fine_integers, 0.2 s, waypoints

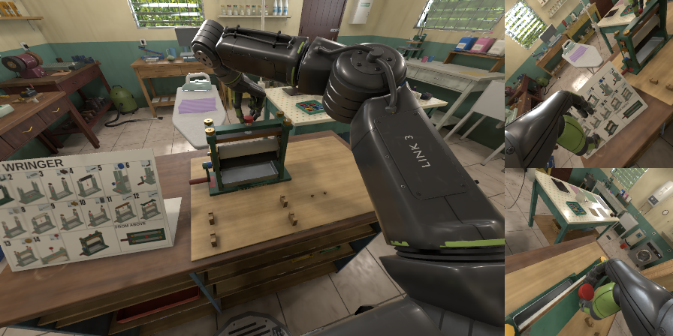R 598 -144 286, 0 0 -100, 42 -91 0, 27, tips 14 26 124, 24 68 125, 6 69 125, -10 43 56, -22 42 51. L 352 332 339, 0 0 -100, -97 26 0, 40, tips 14 -20 124, 24 -74 126, 7 -75 125, -10 -40 66, -22 -40 59. Base. Head -16 42. Camera 103 -20 527, 71 -20 -67, -27 -96 0
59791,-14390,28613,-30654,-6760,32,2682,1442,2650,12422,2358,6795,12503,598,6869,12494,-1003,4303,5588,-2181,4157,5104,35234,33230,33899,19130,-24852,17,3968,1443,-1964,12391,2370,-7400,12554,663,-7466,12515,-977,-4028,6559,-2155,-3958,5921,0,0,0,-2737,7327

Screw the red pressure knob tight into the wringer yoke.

59702,-14250,28392,-31185,-3541,107,1281,1487,2743,12422,2357,6740,12502,598,6815,12497,-996,4264,5585,-2136,4134,5123,35287,33224,33904,19131,-24860,12,3986,1452,-1941,12392,2368,-7370,12551,660,-7472,12511,-982,-4025,6545,-2129,-3951,5863,1,-7,1,-2740,7326
